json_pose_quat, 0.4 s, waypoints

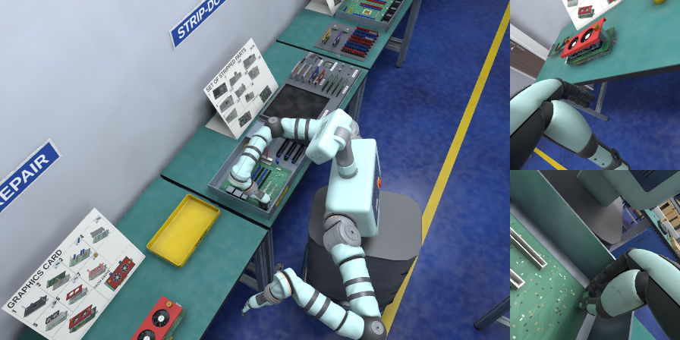R 402 45 27, -1 0 -100, -97 26 1, 2, tips 12 28 105, 13 49 105, 6 38 53. L 319 489 112, 0 0 -100, -87 -50 0, 81, tips 13 10 103, 18 -89 104, 3 -90 105. Base. Camera 143 913 1511, 19 -57 -80, -97 -23 -6
{"right": {"position": [0.402, 0.045, 0.027], "rotation": [0.002, 0.608, -0.794, -0.004], "gripper": 0.002, "thumb": [0.012, 0.028, 0.105], "index": [0.013, 0.049, 0.105], "middle": [0.006, 0.038, 0.053]}, "left": {"position": [0.319, 0.489, 0.112], "rotation": [0.001, 0.866, -0.499, -0.002], "gripper": 0.081, "thumb": [0.013, 0.010, 0.103], "index": [0.018, -0.089, 0.104], "middle": [0.003, -0.090, 0.105]}, "base": [0.000, 0.000, 0.000]}

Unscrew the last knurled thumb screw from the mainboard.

{"right": {"position": [0.401, 0.044, 0.027], "rotation": [0.002, 0.367, -0.930, 0.001], "gripper": 0.006, "thumb": [0.012, 0.026, 0.104], "index": [0.013, 0.053, 0.105]}, "left": {"position": [0.319, 0.489, 0.113]}}
